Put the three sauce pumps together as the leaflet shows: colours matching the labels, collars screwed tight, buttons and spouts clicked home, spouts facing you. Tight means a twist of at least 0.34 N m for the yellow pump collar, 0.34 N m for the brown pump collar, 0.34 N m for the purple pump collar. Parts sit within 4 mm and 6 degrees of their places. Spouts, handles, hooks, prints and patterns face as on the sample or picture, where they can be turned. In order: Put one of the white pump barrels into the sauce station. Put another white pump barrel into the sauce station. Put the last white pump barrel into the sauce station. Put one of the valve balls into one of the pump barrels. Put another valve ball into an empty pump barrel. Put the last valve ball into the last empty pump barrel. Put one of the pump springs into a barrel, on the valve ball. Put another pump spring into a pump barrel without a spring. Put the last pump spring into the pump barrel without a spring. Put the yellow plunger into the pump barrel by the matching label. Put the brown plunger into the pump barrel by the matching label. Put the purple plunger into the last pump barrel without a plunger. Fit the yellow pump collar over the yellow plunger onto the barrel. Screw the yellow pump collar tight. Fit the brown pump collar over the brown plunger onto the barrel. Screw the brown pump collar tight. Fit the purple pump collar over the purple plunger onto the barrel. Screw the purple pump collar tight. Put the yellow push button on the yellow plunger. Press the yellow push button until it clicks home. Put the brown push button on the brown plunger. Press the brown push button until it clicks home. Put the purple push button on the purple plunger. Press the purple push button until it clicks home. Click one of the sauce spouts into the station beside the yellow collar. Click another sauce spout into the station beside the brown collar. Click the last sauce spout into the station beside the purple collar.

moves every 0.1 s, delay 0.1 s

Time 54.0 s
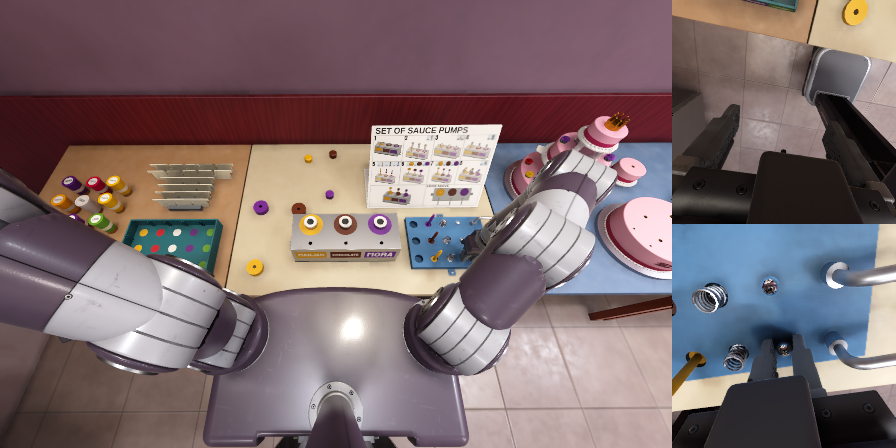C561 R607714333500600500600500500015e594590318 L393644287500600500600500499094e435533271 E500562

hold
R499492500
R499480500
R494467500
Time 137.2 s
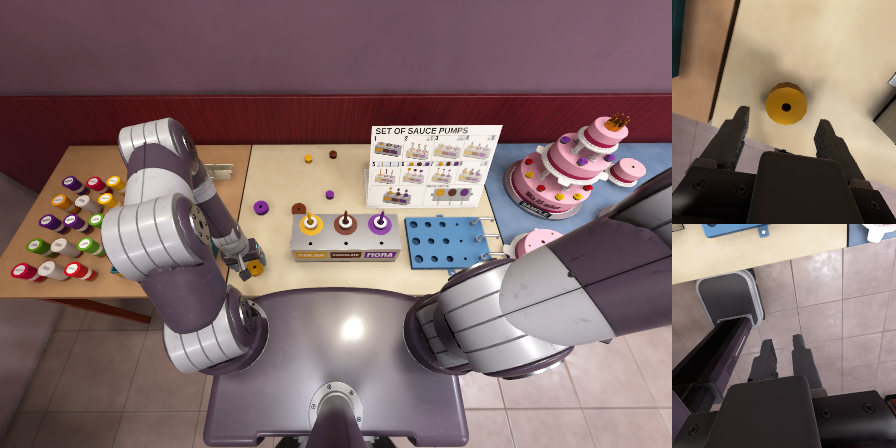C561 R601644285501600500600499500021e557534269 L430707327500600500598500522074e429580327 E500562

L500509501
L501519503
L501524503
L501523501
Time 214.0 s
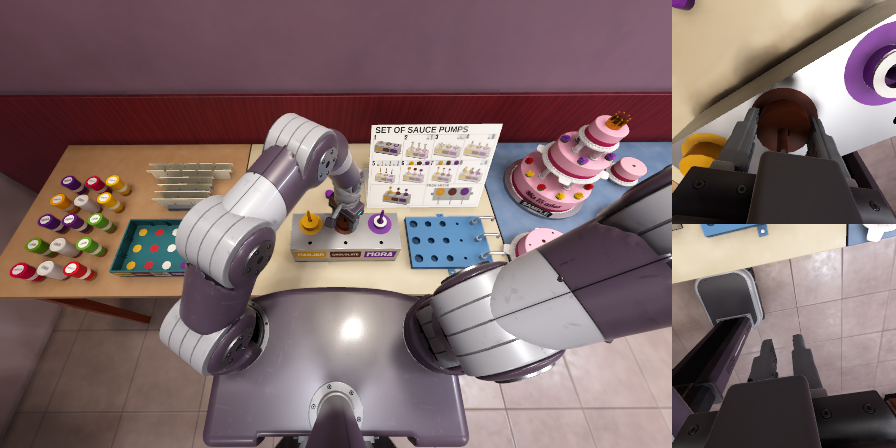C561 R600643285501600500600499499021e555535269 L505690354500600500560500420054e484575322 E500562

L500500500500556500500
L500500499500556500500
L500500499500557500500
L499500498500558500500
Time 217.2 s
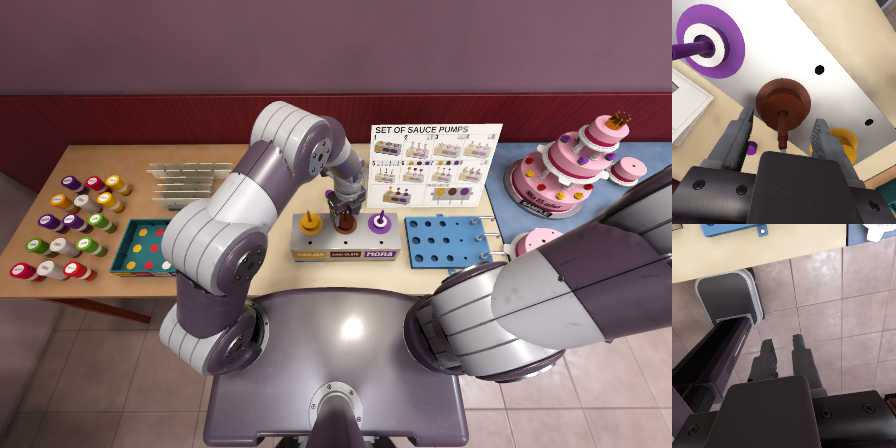C561 R600643285501600500600499499021e555535269 L506678354500600500418500442065e482566318 E500562

L499480499499483500500
L499481499499484500500
L499483500500485500500
L499485500500487500500
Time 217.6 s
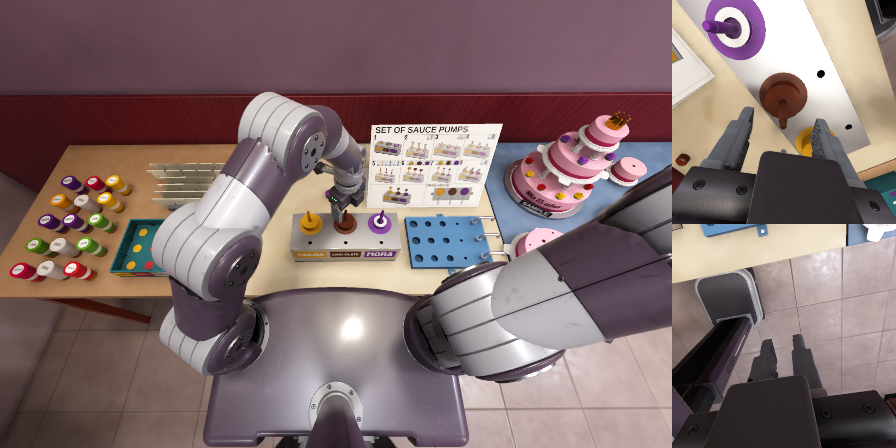C561 R601643285501600500600499499021e555535269 L506670354500600500434500425065e480561315 E500562

L499491499500492500500
L499496499
hold
hold
hold
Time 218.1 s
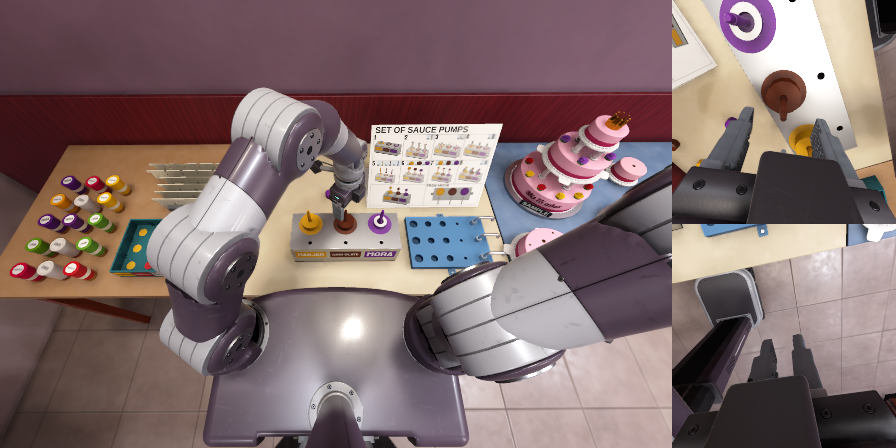C561 R600643285501600500600499499021e555535269 L506668354500600500440500420065e480560314 E500562

hold
L488503500500494500508
L477507501500487500500
L470509502500483500500
L468510502500482500500
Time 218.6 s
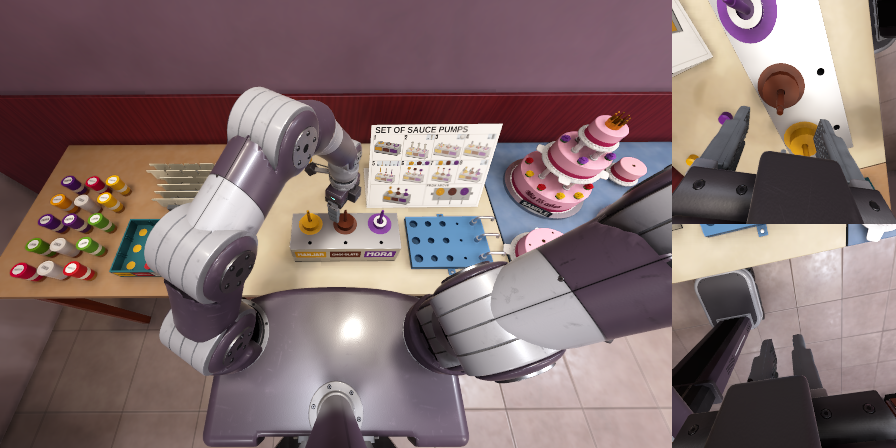C561 R600643285501600500600499499021e555535269 L500670355500600500450500414073e476560316 E500562

L468510502500481500500
L469509502500481500500
L469510502500482501500
L469510502500482501500
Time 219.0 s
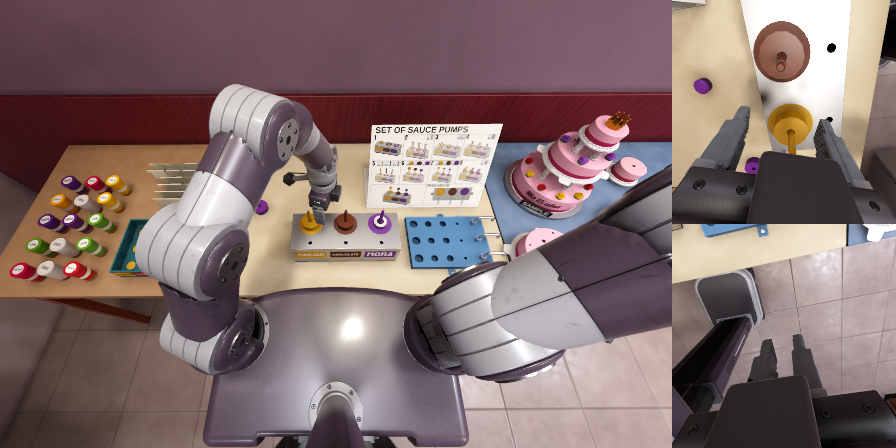C561 R601643285501600500600499499021e555535269 L487674356501600500475500403073e470561319 E500562

L468510502500481501500
L468510504501481500500
L469510505501482500500
L470509507500482501500
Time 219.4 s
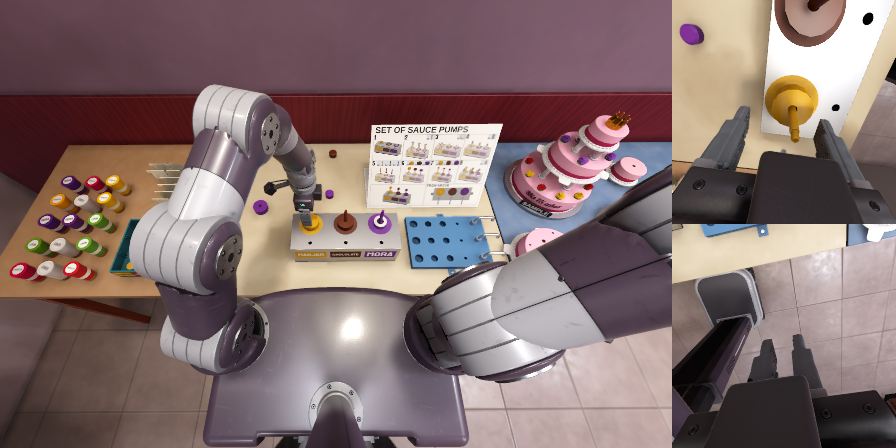C561 R601643285501600500600499499021e555535269 L474679358501600500502500400073e463563323 E500562

L471510508500482501500
L472510509500481500500
L472510510500481500500
L472510511500482501500
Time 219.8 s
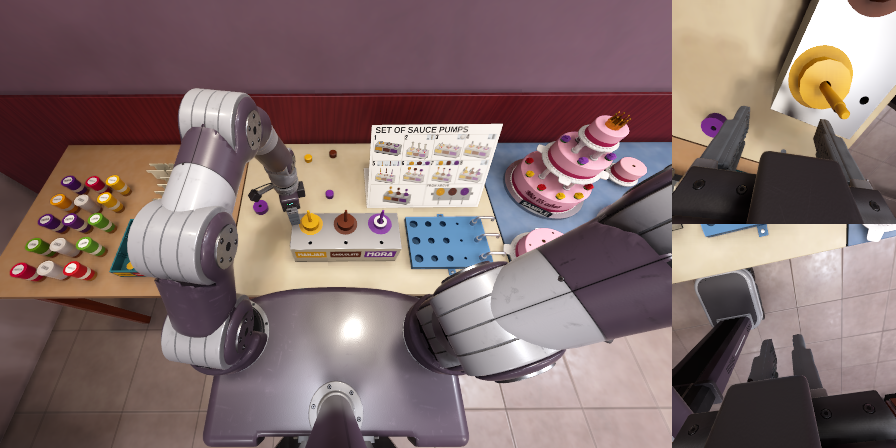C561 R601643285501600500600499499021e555535269 L462683362501600500529499404073e456567327 E500562

L473510513501482501500
L474509514501481500500
L474509515500481500500
L474510516500482501500
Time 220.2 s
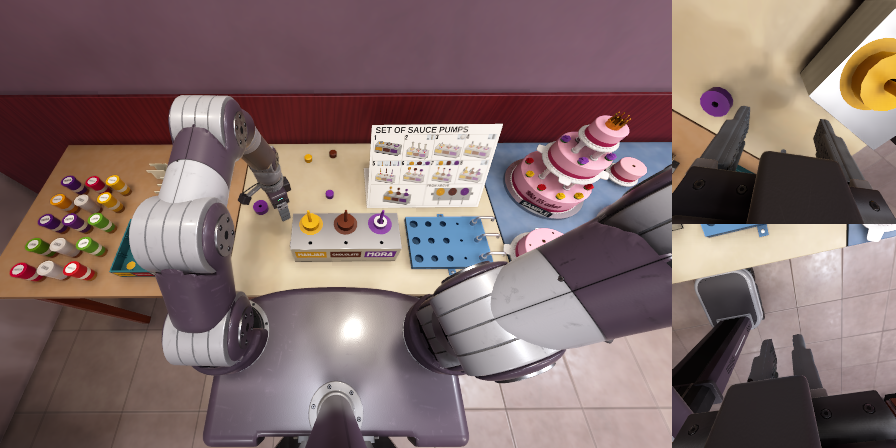C561 R601643285501600500600499499021e555535269 L451688368501600500554499416073e449573331 E500562

L475510517500482501500
L477510517501482500500
L478510516501481500500
L480510515501481501500
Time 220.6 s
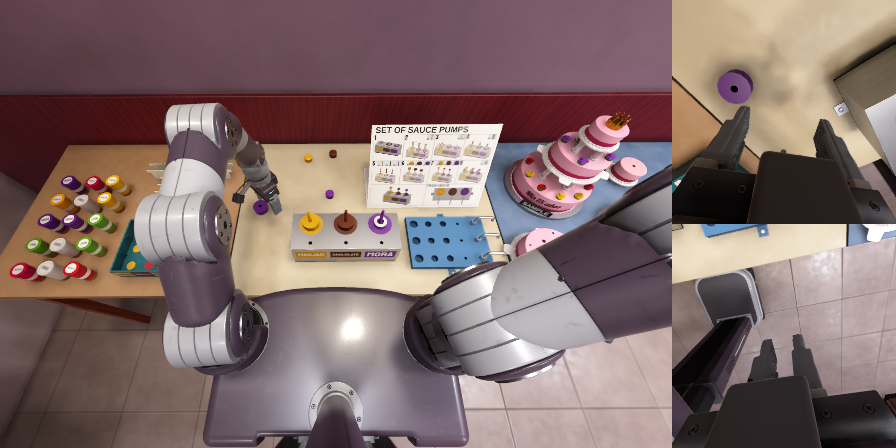C561 R601643285501600500600499499021e555535269 L441692376501600500575499433073e443580335 E500562

L482510514500482501500
L483510513500482500500
L483513512501482500500
L482516512501483500500
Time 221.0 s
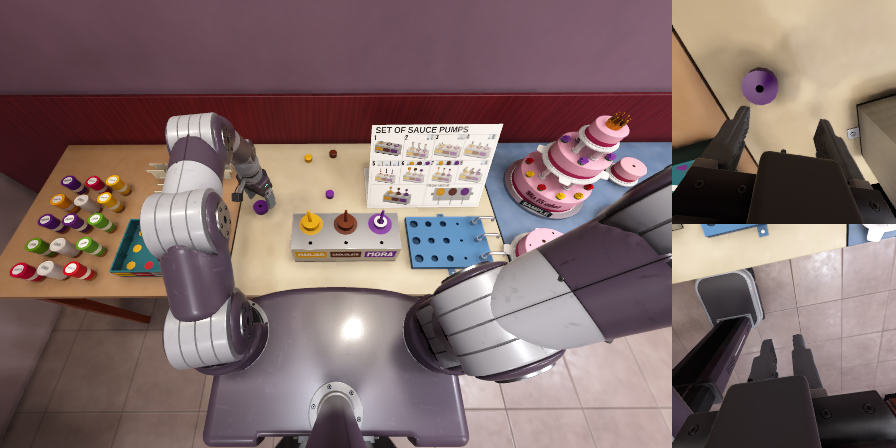C561 R601643285501600500600499499021e555535269 L434697382501600499590499456073e438588338 E500562

L486519510500485500500
L490519507500488501500
L495512503501493501500
hold
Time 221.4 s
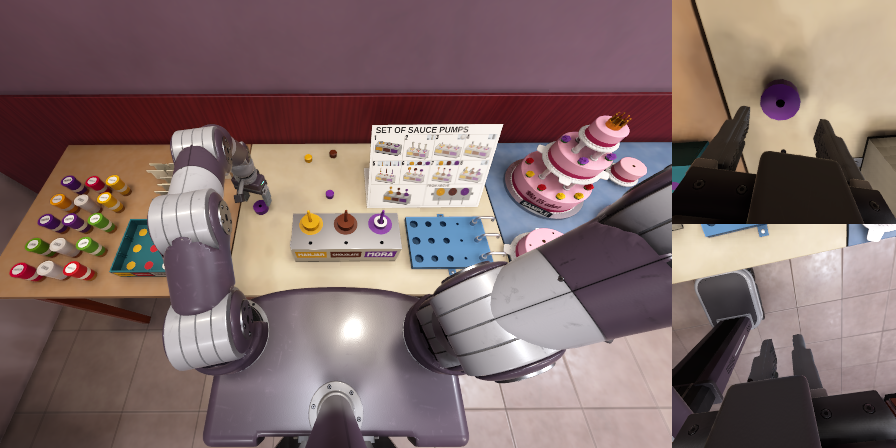C562 R601643284501600500600499499021e556535268 L428705386500600499597500475073e436597340 E500562

hold
hold
hold
hold
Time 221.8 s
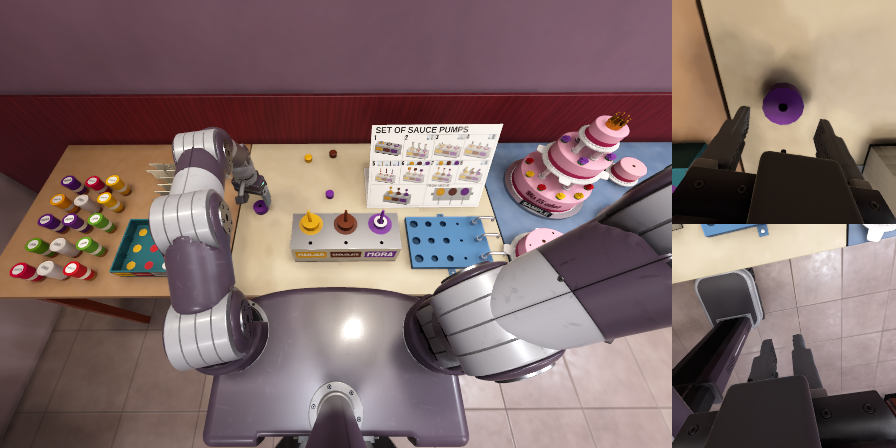C561 R601643284501600500600499499021e555535269 L428705386500600500597500476073e436597340 E500562

hold
L501499500
hold
hold
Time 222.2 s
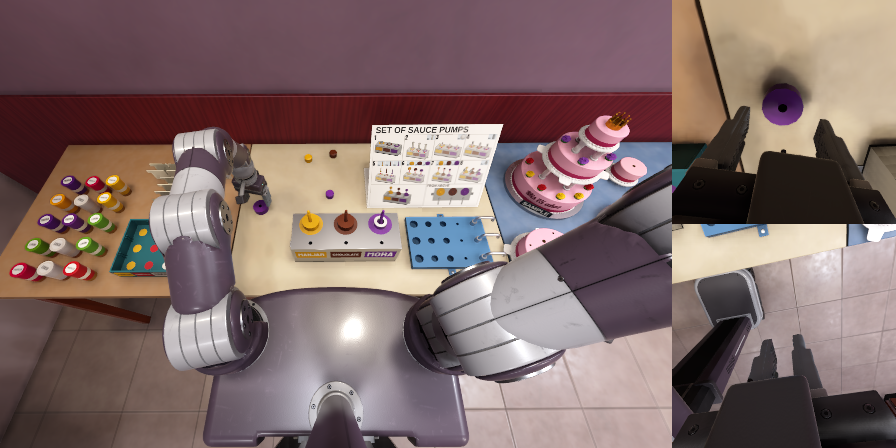C561 R601643284501600500600499499021e555535269 L429705386500600500597500476073e436597340 E500562

hold
L499509500
L498519501
L499525501
L499523500
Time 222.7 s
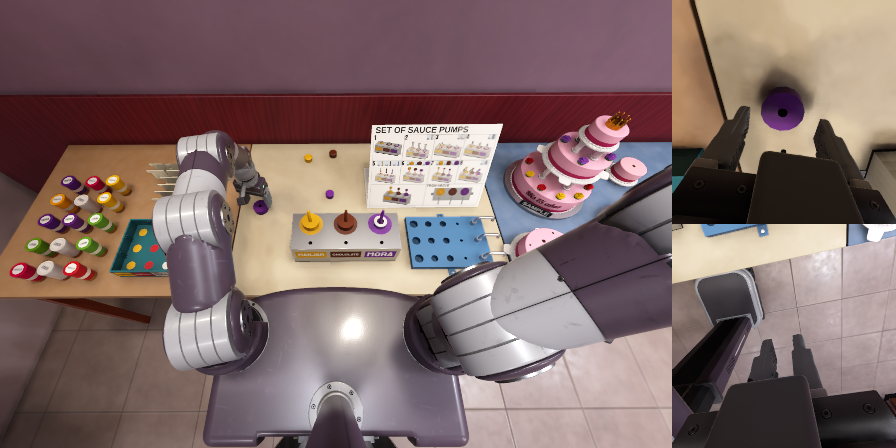C561 R601643285501600500600499499021e555535269 L428711387500600500597500476073e436603341 E500562

L500518499
L500513499
L500506499
hold
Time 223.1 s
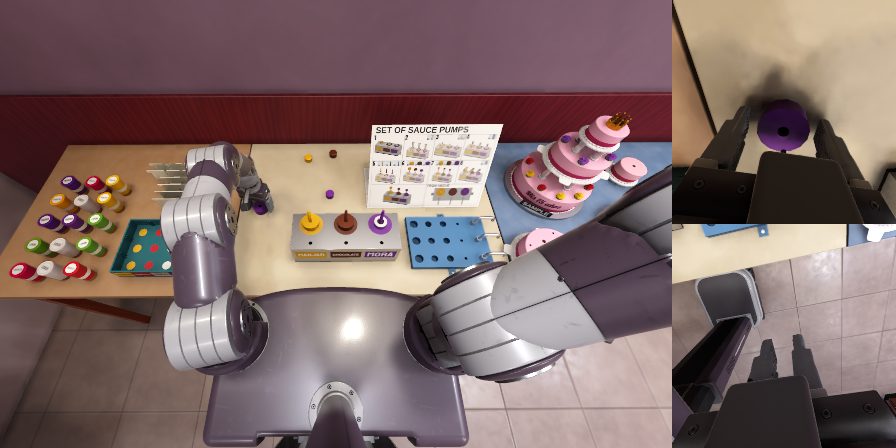C561 R601643284501600500600499499021e555535269 L428718387500600500597500476073e436609341 E500562

hold
hold
L500499499500500500476
hold
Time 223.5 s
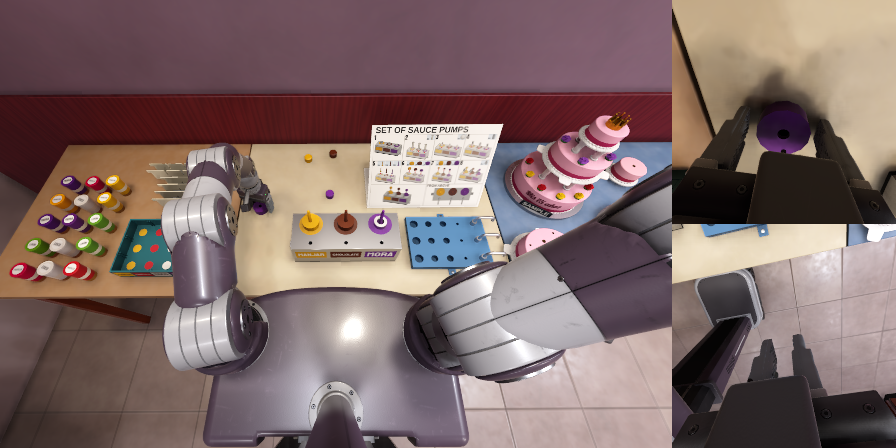C561 R601643284501600500600499499021e555535269 L428718387500600500597500476055e436609341 E500562

hold
hold
L502493499500499500500
L507483499500497500500
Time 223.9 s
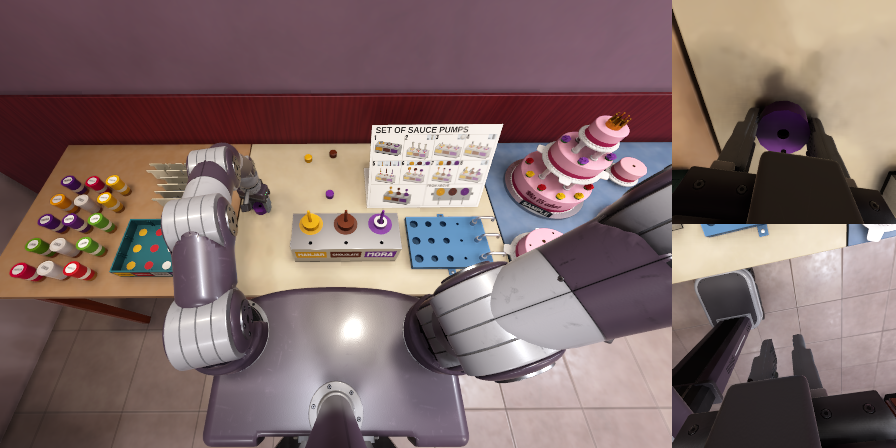C562 R601643284501600500600499499021e556535269 L428717387500600500597500476054e436608341 E500562

L516474498500494500500
L528469497500491500500
L538468497500488500500
L543470497499485500500
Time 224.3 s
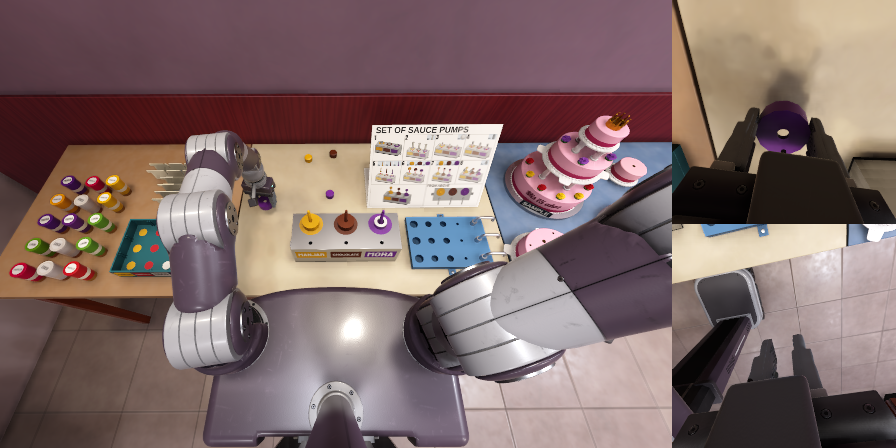C561 R601643284501600500600499499021e556535269 L439706386499600501599501489054e443596341 E500562

L546473496499484499500
L547475496499485499500
L548475495499486499500
L548475494500486499500
